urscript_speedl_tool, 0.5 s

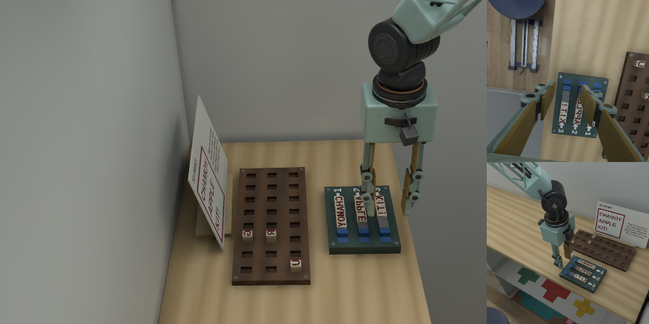R 225 852 984, 0 100 0, -100 0 5, 53. Base. Camera 1850, -4 60 80, 100 6 0

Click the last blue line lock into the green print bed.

speedl(in_tool([0.011, 0.001, -0.099, 0.01, 0.00, -0.02]), a=5)
rq_move(57)
set_base([0.000, 0.000, 0.000])
